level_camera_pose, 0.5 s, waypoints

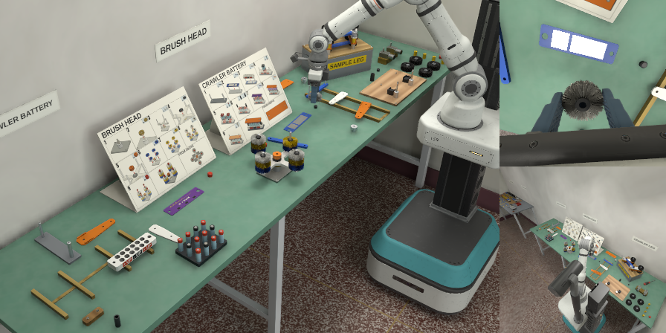R 246 1116 2034, -1 100 0, 24 0 97, 51. Base. Camera 1239, 0 58 82, 100 0 0
R561779758499600500524500597051 B500500500

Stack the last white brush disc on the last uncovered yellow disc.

R556772744499600500517500599047
